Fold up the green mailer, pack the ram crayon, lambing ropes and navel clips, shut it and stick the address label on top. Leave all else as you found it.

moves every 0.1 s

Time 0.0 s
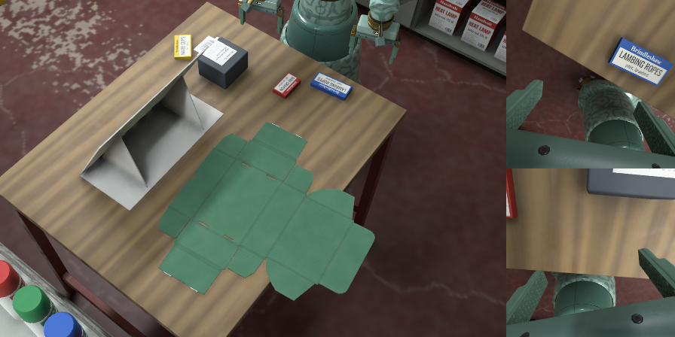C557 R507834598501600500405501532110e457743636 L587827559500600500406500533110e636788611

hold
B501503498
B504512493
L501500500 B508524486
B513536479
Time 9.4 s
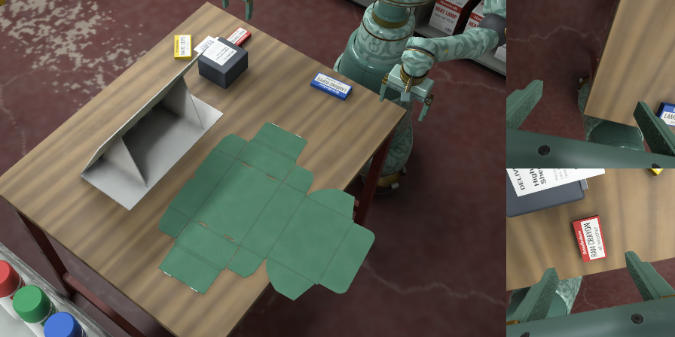C557 R488830610500600500420500560081e483731667 L603827510500600500417500556110e664788547

R505500496499502498500
R510501490497504496500
R515501485495507494500
R519500479493510491500e500503492
R525499473492512489500e499501488
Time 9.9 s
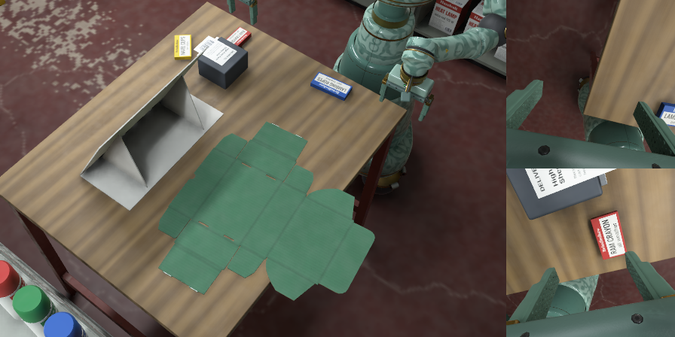C557 R494831604509599493427511568081e483733665 L603827510500600500417500556110e664788547

R529497468491515487500e499502487
R533494463491518484500e500506487
R536491457490521481500e501507486
R538488453490524479500e502509484
R538484448490528476500e502509483
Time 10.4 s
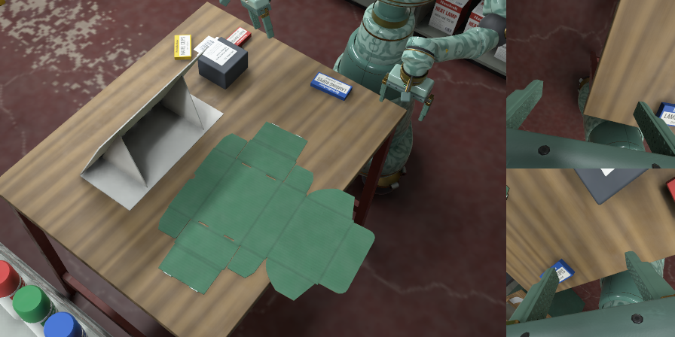C557 R511827583531590470462540583081e484735657 L603827510500600500417500556110e664788547

R537480444491531473500e502508482
R534476442492534470500e503510480
R530473440493536468500e505512480
R524472441495538466500e506514480
R517472442497540463500e507514480
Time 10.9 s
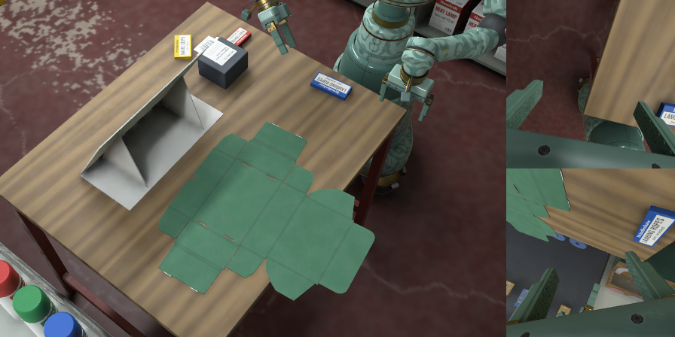C557 R528815553544563436540549577081e486741646 L603827510500600500417500556110e664788547

R510475444498542461500
R502479448500544460500
R496487455503544459500
R491495463505544460500
R489504471506545460500
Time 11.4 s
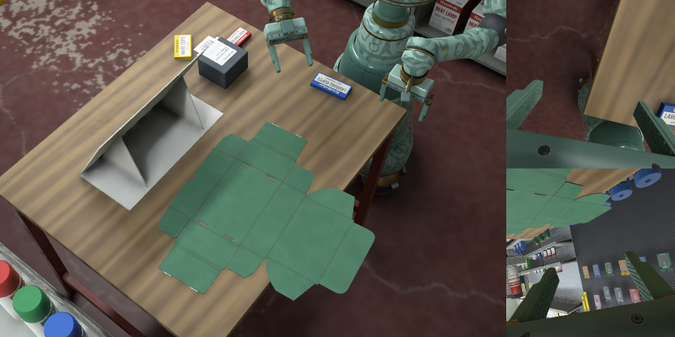C557 R529806527520541411598492518081e491749634 L603827510500600500417500556110e664788547

R489513481508545461500e516519480
R492521492510544463500e516516480
R496527500512543465500e517515480
R502532509514541468500e518516482
R509533518515540471500e519516483
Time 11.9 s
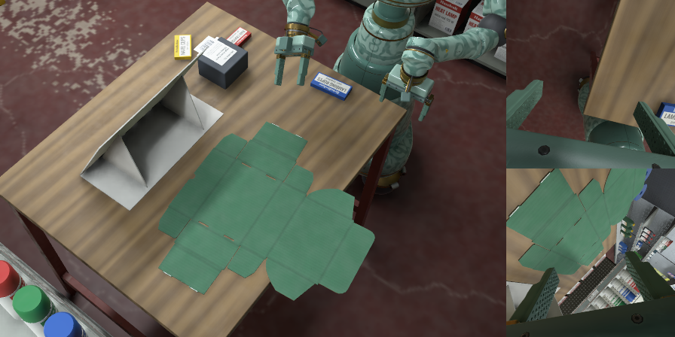C557 R525818523483558421557440444081e500758624 L603827510500600500417500556110e664788547

R516533525517537474500e519515485
R521530529518534477500e519514486
R526527532518531480500e519513487
R529522534518528484500e518511488
R531517534519524486500
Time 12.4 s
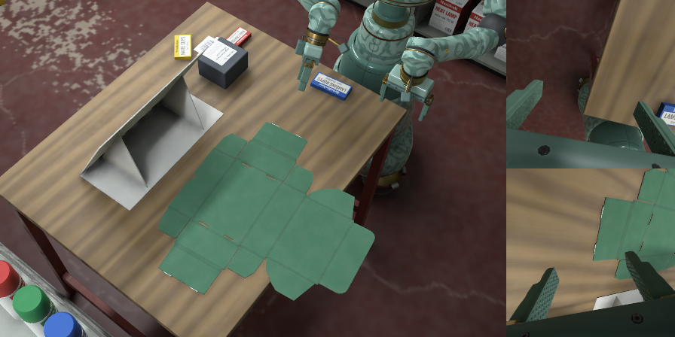C557 R537833539475587458488454412081e509765617 L603827510500600500417500556110e664788547

R532512533518520488500
R531508531517517491500
R528504529516514492500
R526501525514511493500e512507494
R523499522512509495500e511507495
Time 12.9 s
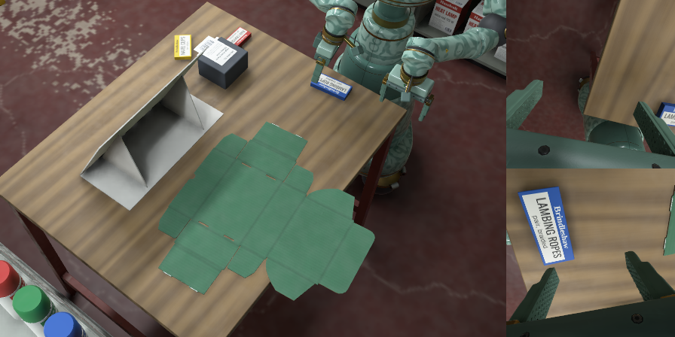C557 R552837554484598492457486411081e516769613 L603827510500600500417500556110e664788547

R519499518510507496500e510505496
R515498514508505497500e508503497
R510498510506503498500e505502497
R506499506504502499500e503502498
hold
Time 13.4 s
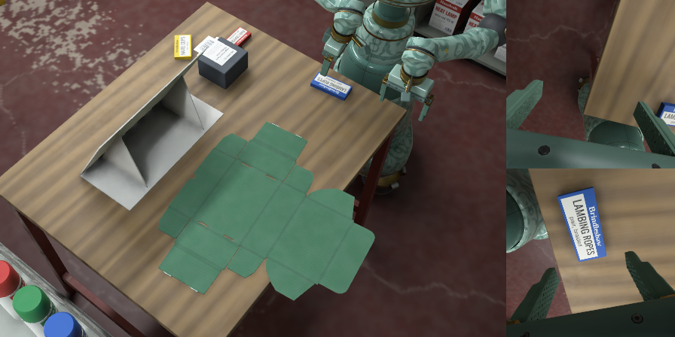C557 R559837561488599507449500414081e520770612 L603827510500600500417500556110e664788547

R501499501
hold
hold
R504519498498500496500
R508538496495500492500
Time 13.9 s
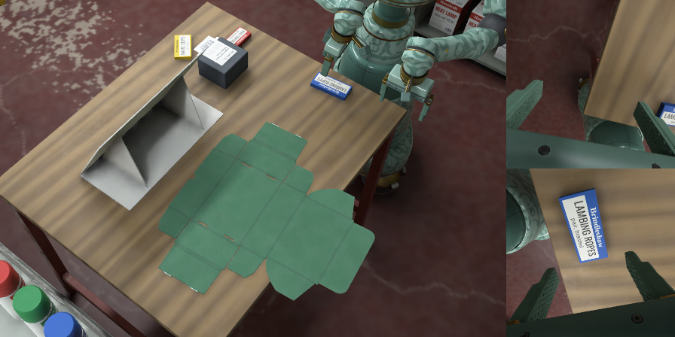C557 R560839560490599506449500414081e521772613 L603827510500600500417500556110e664788547

R508544497495500491500
R506539497495500493500
R503533498
R502528500
R501517501
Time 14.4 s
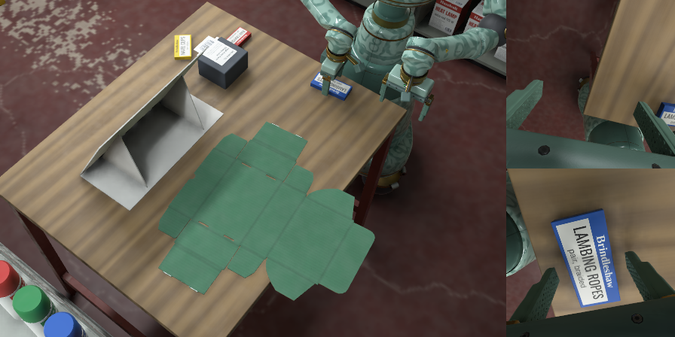C557 R562859559500600500448500414081e527780617 L603827510500600500417500556110e664788547

R500506501
hold
hold
R501500500500499500472
hold
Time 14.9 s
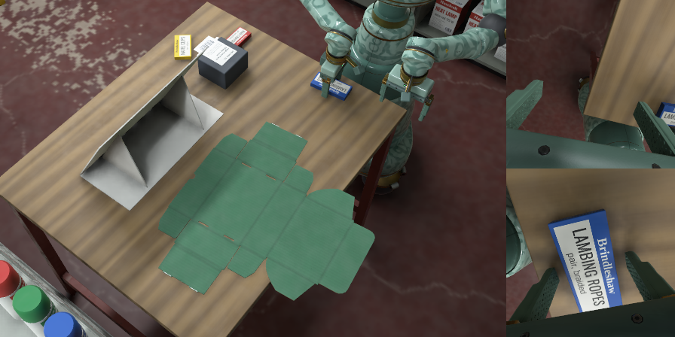C557 R562860559500600500449500414072e528781618 L603827510500600500417500556110e664788547

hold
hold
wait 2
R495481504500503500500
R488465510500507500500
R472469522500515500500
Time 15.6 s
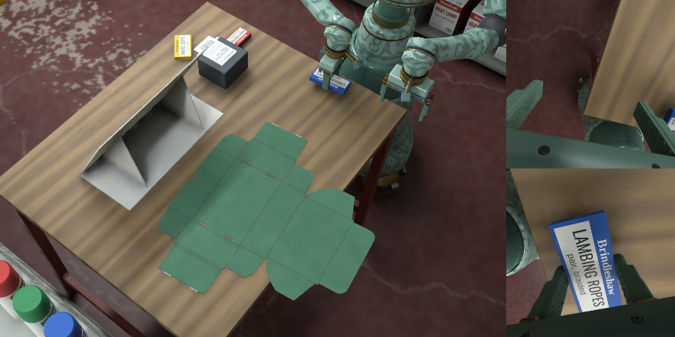C557 R560853561500600500445500416054e522779620 L603827510499600500417500556110e664788547

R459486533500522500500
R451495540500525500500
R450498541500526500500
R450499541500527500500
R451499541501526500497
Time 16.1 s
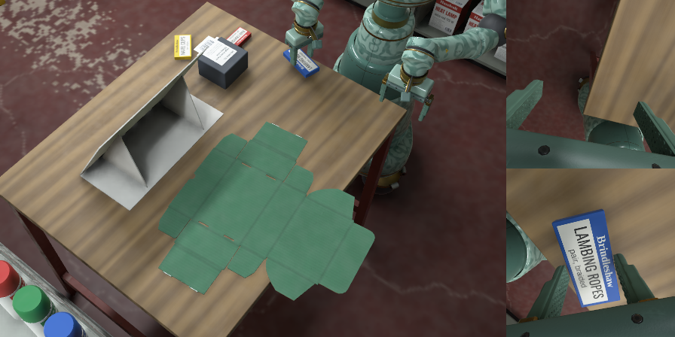C557 R536849580500600499415499448055e504775642 L603827510499600500417500556110e664788547

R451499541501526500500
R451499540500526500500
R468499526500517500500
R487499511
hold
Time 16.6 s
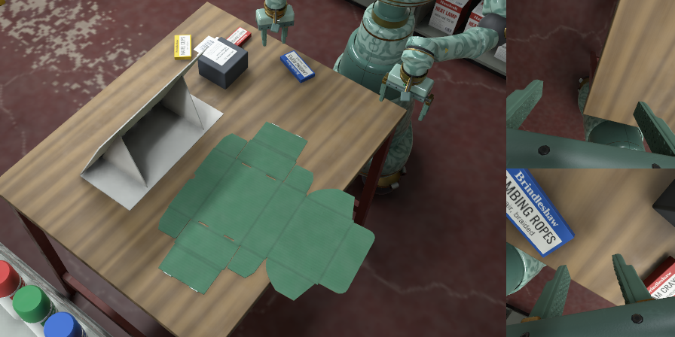C557 R517849595500600500402500480052e497768660 L603827510500600500417500556110e664788547

hold
hold
R502500499500499500529
R514502489500493500500
R527503477500486500500
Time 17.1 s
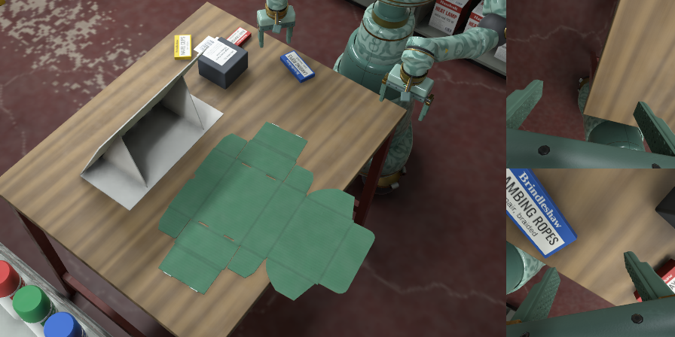C557 R519849594500600500403500475081e497769658 L603827510500600500417500556110e664788547

R534504471500482500500
R534505472500482500500
R529510476500484500500
R523515482500488500500
R513520491500493500500
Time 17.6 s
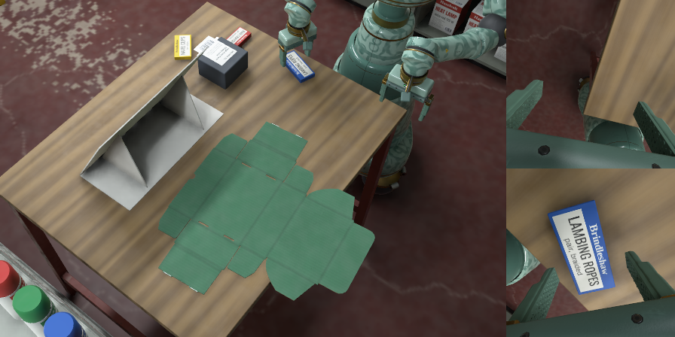C557 R535854580500600501414500449081e506776642 L603827510500600500417500556110e664788547

R505522497
R500515500
hold
hold
hold
hold
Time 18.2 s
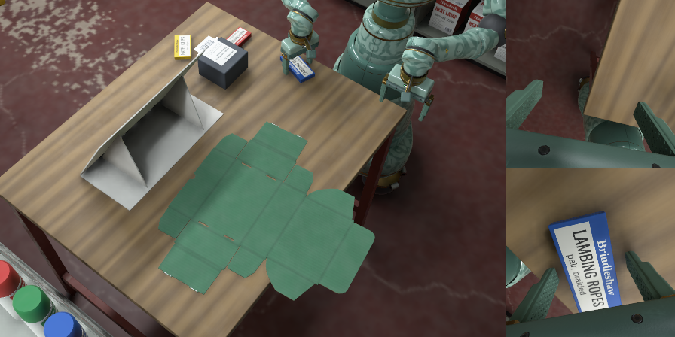C557 R536860579500600500415500447081e509779641 L603827510500600500417500556110e664788547

R500500501499500500470
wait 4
R500499500500500500497
hold
hold
hold
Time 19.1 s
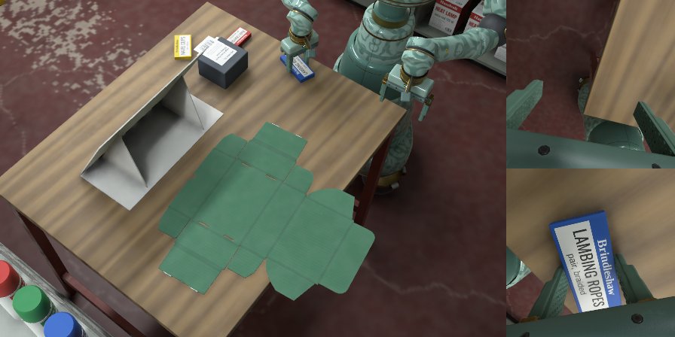C557 R536860579500600500415500447054e509779641 L603827510500600500417500556110e664788547

R497483503500502500500
R492468507500505500500
R479470517500511500500
R467483527501517500500
R461493533501521500500
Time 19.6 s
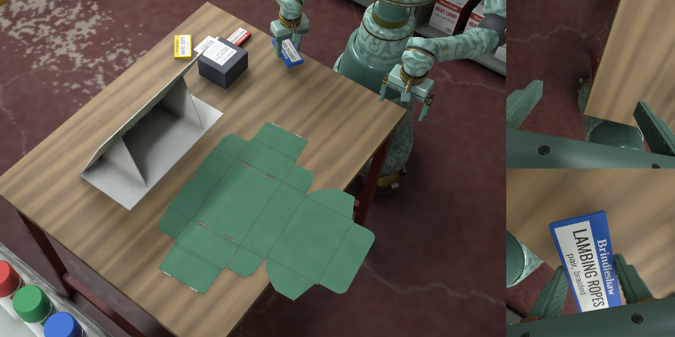C557 R526850588500600500407500463054e501773650 L603827510500600500417500556110e664788547

R460497534500522500500
R460499534500522500500
R459499534500521500500
R459499533500521500500
R458500532500522501500
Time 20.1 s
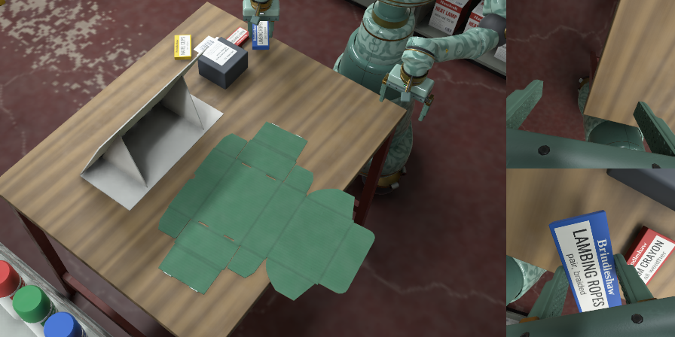C557 R504849605500600500400500502054e495764668 L603827510500600500417500556110e664788547

R457500530500522501500
R456500530501522500500
R455500529501522500500
R456500527500522500500
R456501526500522501500
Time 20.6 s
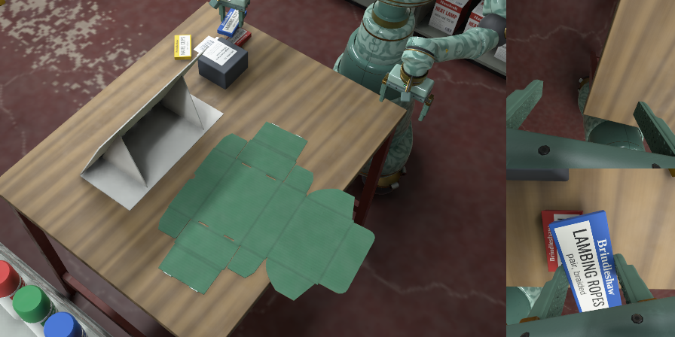C557 R481850620500600500409500542054e492756679 L603827510500600500417500556110e664788547

R458503525500521501500
R468510519500516501500
R479518513500510500500
R490523506500505500500
R497522502
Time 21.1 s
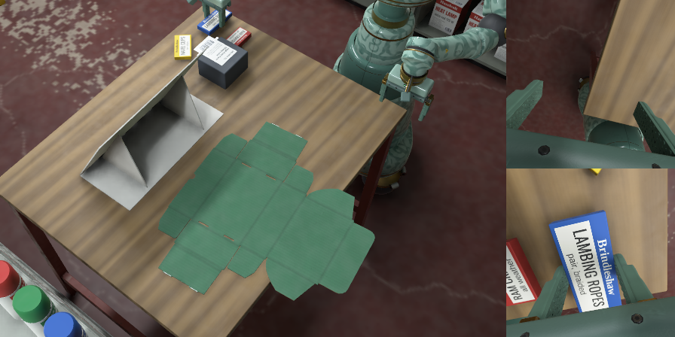C557 R468858627500600500421500561054e493757679 L603827510500600500417500556110e664788547

R501515501
R501505500
hold
hold
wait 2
R500500500500500500522
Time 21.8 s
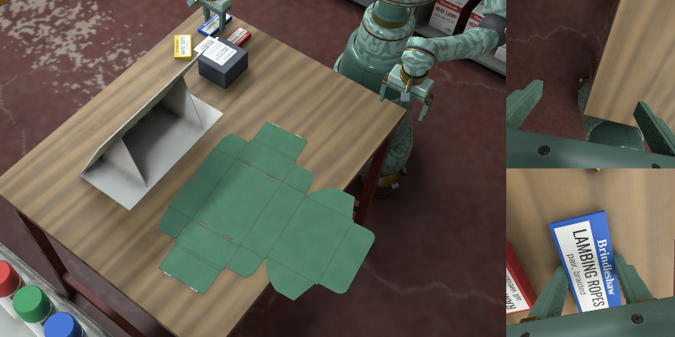C557 R468860627500600500420500560054e494760677 L603827510500600500417500556110e664788547

hold
hold
R501499500
R501487500
R500467500
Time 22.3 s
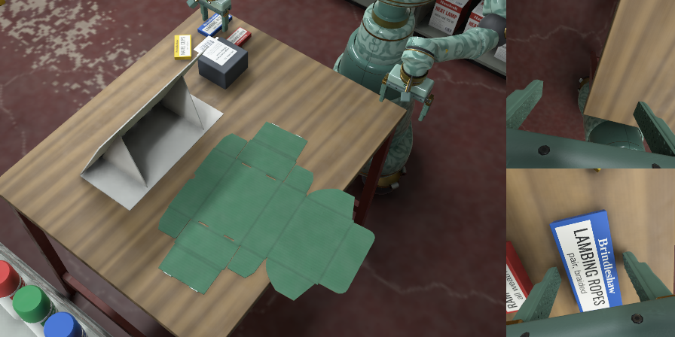C557 R468859627500600500420500561076e494759678 L603827510500600500417500556110e664788547

R501451498500499500500
R505447494500497500500
R513453484500491500500
R524464471500484499500
R533477460500478499500
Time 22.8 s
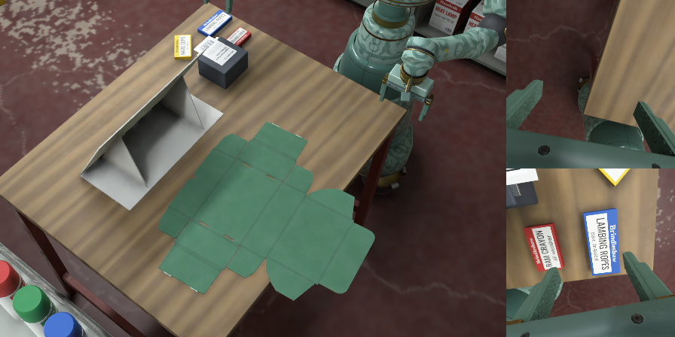C557 R474835621499600500413500550076e490747683 L603827510500600500417500556110e664788547

R539489454500475499500e497514473
R540497452500474500500e498518465
R538499451500473500500e501521461
R536499449500472501500
R533499447499472501500
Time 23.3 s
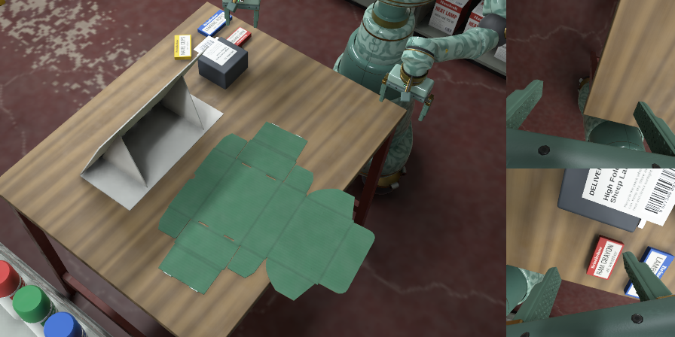C557 R493832596499600500400499504076e490757665 L603827510500600500417500556110e664788547

R529499445498471502500
R524499443498470504500
R518500443497471505500
R512500442496471506500
R506500443496471506500
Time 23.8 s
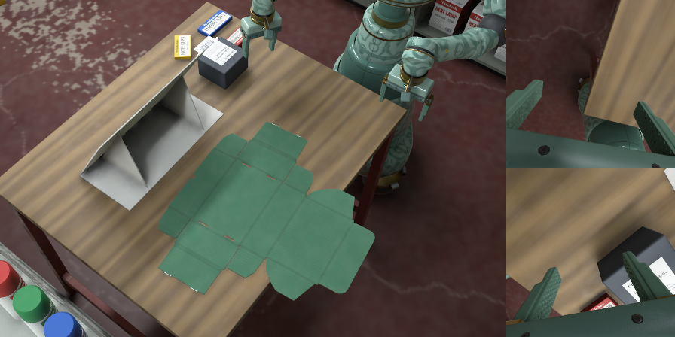C557 R505832566493600494412491452076e497764639 L603827510500600500417500556110e664788547

R502501441495471507500
R500501442494471507500
R499501442494471507500
R499500455495478506500
R499500478496489504500
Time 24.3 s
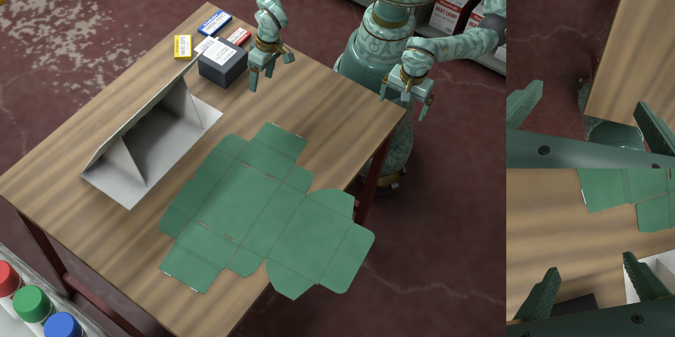C557 R506833536488598481448478418076e509764618 L603827510500600500417500556110e664788547

R498500495
hold
hold
hold
hold
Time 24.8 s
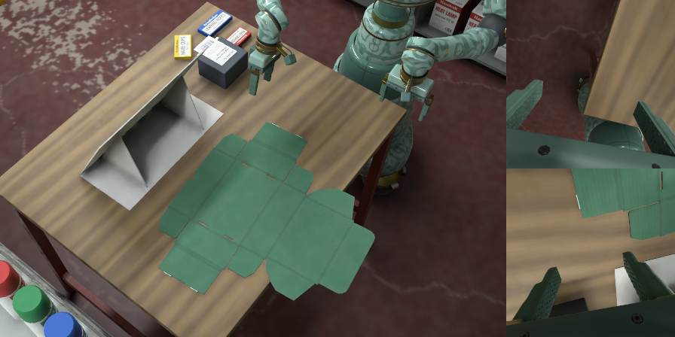C557 R506833535487597479451475417076e509764617 L603827510500600500417500556110e664788547

L496500502
L485502506501500501500e493498497
L471504510502500503500e486495493
L458505514502500504500e478493490
L448507519502499504500e471490488
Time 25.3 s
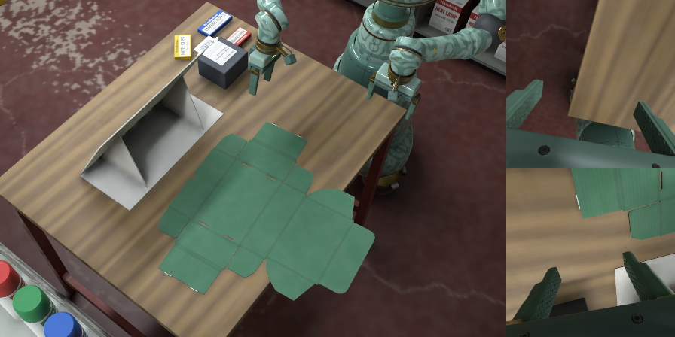C557 R506833535487597479450475417076e509764618 L592828514497600502418496556110e658786545

L442508521501499504500e466486487
L440508520499499504500e463481486
L442507516496498504500e461477486
L447507508493498504500e462474487
L452506498490498504500e464472488
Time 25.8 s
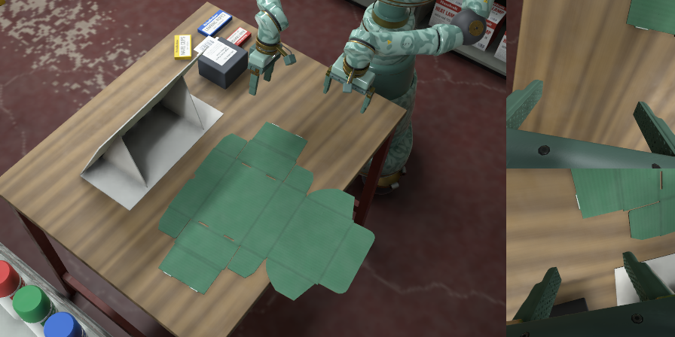C557 R506833535487597479450475417076e509764617 L562833522491600498416494554110e638776538

L459503489488497505500e467472490
L465499481487497505500e472472492
L473495476487498505500e477475494
L479493476488499505500e482479495
L485493480491499504500e488484497
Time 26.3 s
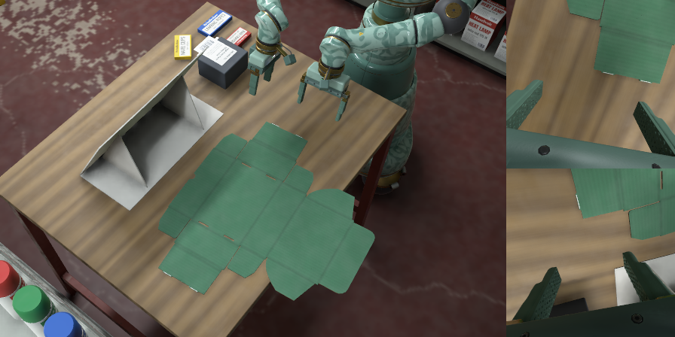C557 R506833535487597479450475417076e509764618 L545833513485596476415500552110e624762535

L491495487494499503500e493490498
L496497495
hold
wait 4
R501499500
L501499500
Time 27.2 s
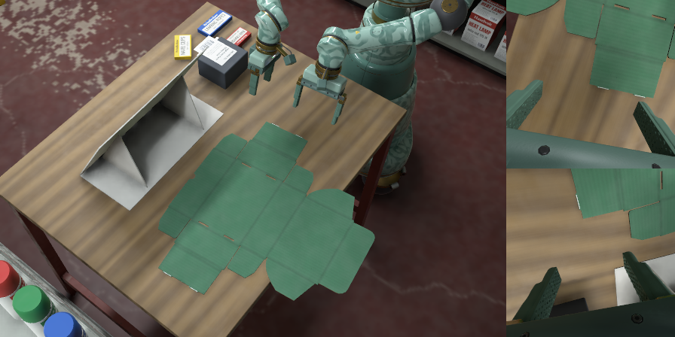C557 R506833535487597479450475417076e509764618 L543832510483594471414500551110e622760534

Re497502500 Le502503496
Re495504500 L500499500e502505495
Re494506501 Le502507494
R499498500e495506500 Le502506494
Re495508501 L500499501e503508493
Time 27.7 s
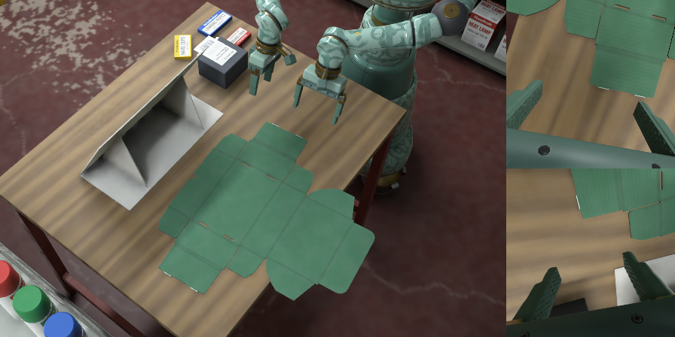C557 R506833535487597479450475417076e507767618 L543832509482594471414500551110e623762532

Re494509500 Le503508493
Re493510500 Le503509492
Re493510500 L500498500e503510491
Re492511500 Le503511491
R500498500e492512499 Le502511490
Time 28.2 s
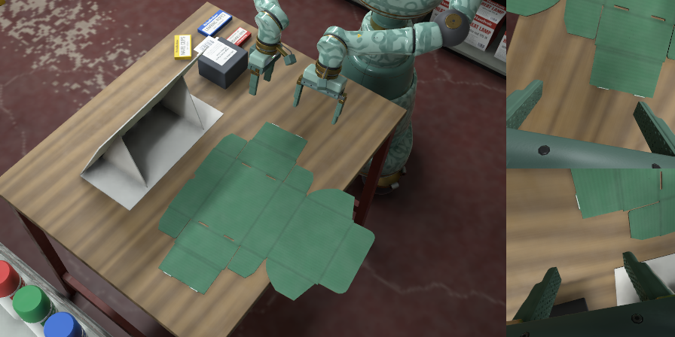C557 R506833535487597479450475417076e503772618 L543831509482594471414500551110e624767528

Re491513499 Le502512490
Re491513498 Le501512490
Re491513498 Le501512490
Re491512497 Le500512490
Re491513497 Le500513490
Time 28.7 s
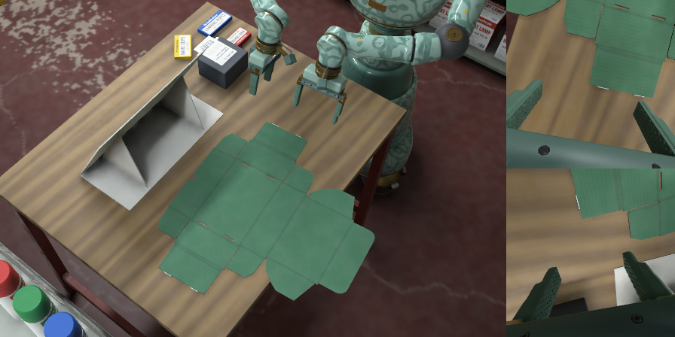C557 R506832535487597479450475417076e498779618 L543831510482594471414500551110e625774522

Re491513497 Le500512490
Re491512496 Le499512490
Re491512496 Le499512490
R500499500e492512496 Le498512490
Re492512495 L500499500e498511491
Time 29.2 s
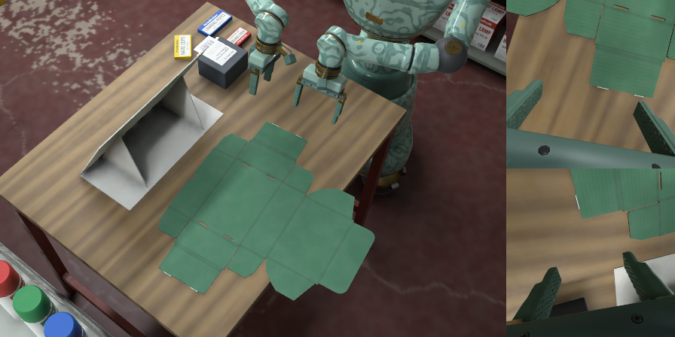C557 R506832535487597479451475417076e493786616 L543831510482594470414500551110e625780517

Re492511495 Le498511491
R500500500e492510495 Le498510491
Re492509495 Le497509491
R500500500500501499500e492510495 Le497509491
R501499500e492510494 Le497509491
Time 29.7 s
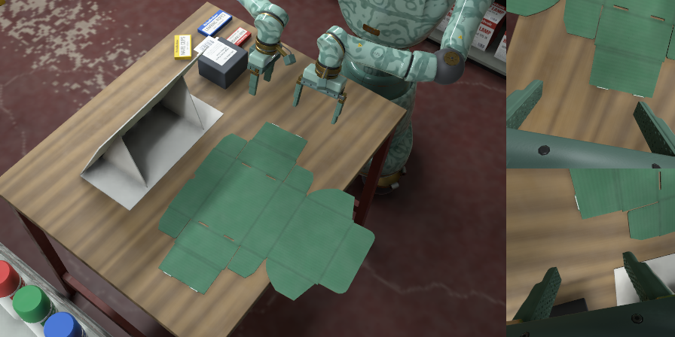C557 R506832535488597479450475417076e489791614 L543831510482594470414500551110e624786512

Re492509494 L500500500e497509491
R500500500e492508494 Le497508491
Re492508494 Le497508491
Re492508494 Le496508491
Re492508493 Le496507491
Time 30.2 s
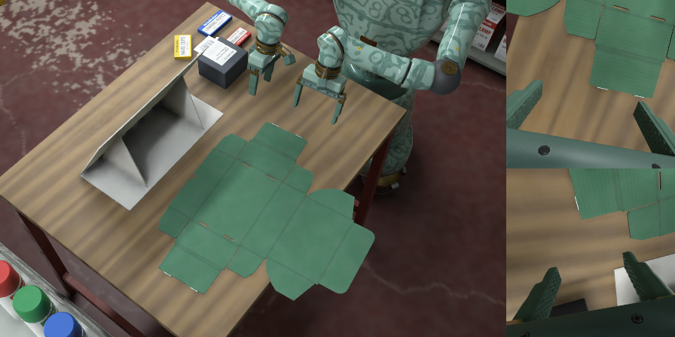C557 R506832535488597479450475417076e484796611 L543831510482594470414500551110e622790507

Re492508493 L500500501e496507491
Re492507493 Le496507491
Re493505494 Le496506492
Re495504495 Le497504494
Re496503496 Le498503495
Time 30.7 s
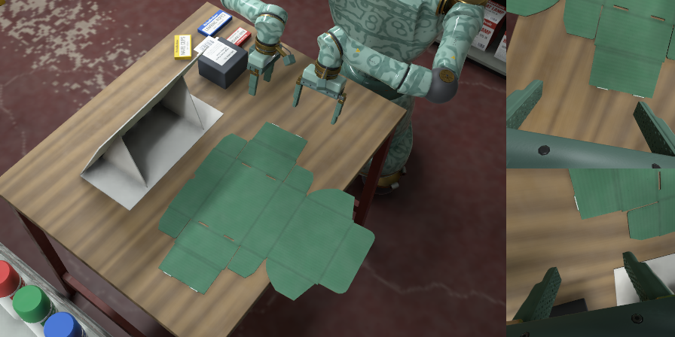C557 R506832535488597479450476417076e480799608 L543831509482594470414500551110e620793503

R501500500e497503496 Le498503496
Re497503497 L500501500e499503497
Le499502497
hold
R500501501 L500501500
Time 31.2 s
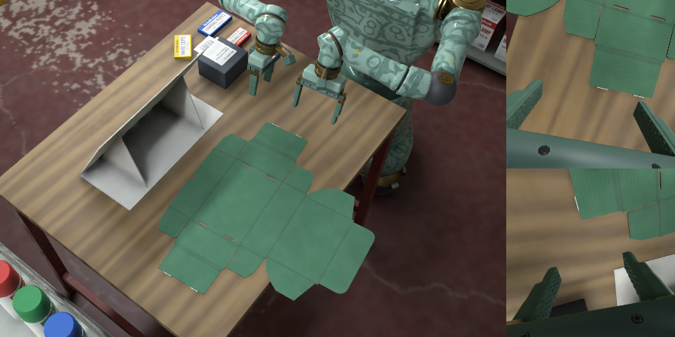C557 R506833535488597479450476417076e479800607 L543831509482594470414500551110e619794501

hold
L501501501
R501500500
hold
hold
R499502498501500500460 L499502500500500500460
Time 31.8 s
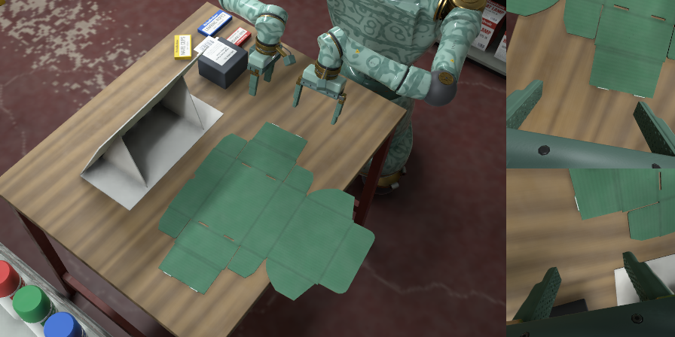C557 R506833535488597479450476417076e479800607 L543832510483594470414500551110e619794501

R493513488504500498460 L491514499500500500460
R487526478507500496460 L482528498500500500460
R483533472508500495461 L477536497500500500488
R483533471508500495500 L477536497
R484531472508500496500 L479534498500501501500
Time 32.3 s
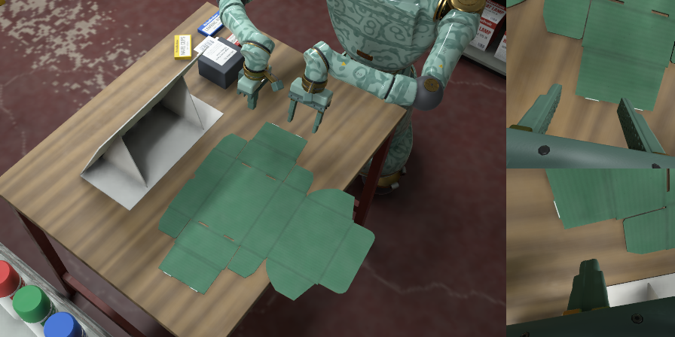C557 R499845524495599491449489415000e486807597 L534845508483594471414501551068e613804505

R484531473508500496500 L481533498
R488530480506500497500 L487528499e491522509
R492527487503500498500 L493523500
R496523494501499500500 L497519501
R498518498 L499516501
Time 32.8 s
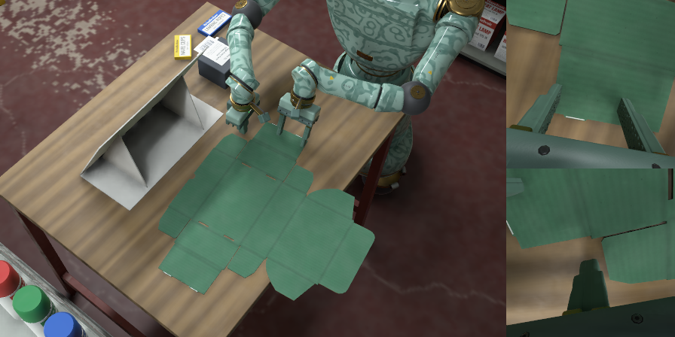C557 R494860514500600501449501414000e496812586 L528859507482594471414500552068e609814509

R500511500 L500510501
hold
hold
R495504495502501499500 L501509501
R492502491503501498500 L501511501
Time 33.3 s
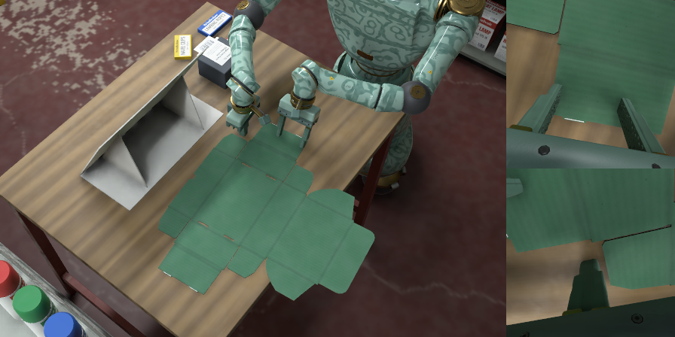C557 R493861514500600501449501414000e498812585 L528860507481593470414500552068e609815510

R492501491503500499500
hold
R497495497
R497489496499501501500
R495481494496501503500 L501511501
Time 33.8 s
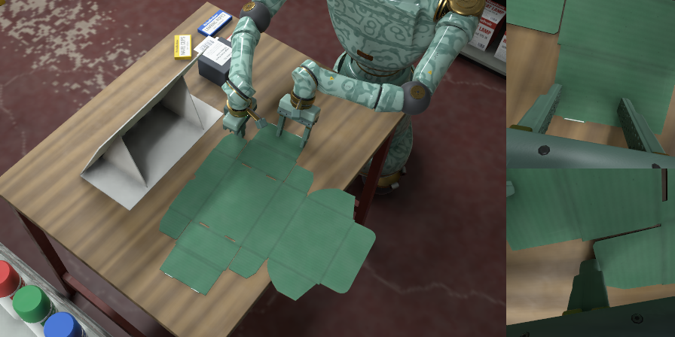C557 R492859512502600504449504414000e502809581 L528860507482593469414500551068e609815510

R494478491492500505500
R492481490488500507500
R492486489485500509500
R492490490484500510500
R492494490484500510500
